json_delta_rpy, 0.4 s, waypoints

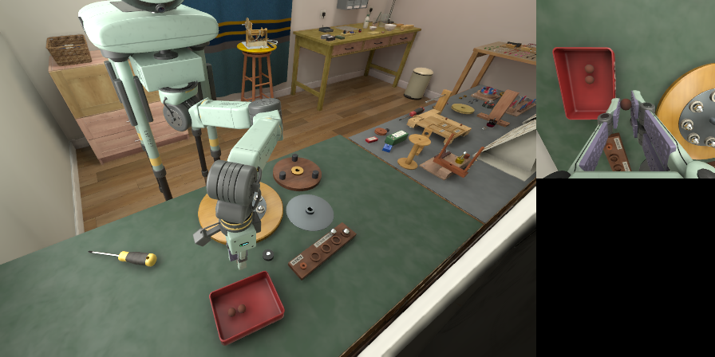R 804 -96 95, -1 -1 -100, -98 19 1, 17. Base. Camera 1083 -218 619, -61 43 -67, 56 83 2

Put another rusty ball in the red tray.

{"arm": {"position": {"x": 69.3, "y": -15.4, "z": -20.0}, "rotation": {"roll": 0.1, "pitch": -0.7, "yaw": 0.0}, "grip": 0.08}, "base": {"forward": 0.1, "left": 0.0, "turn_left": 0.0}}
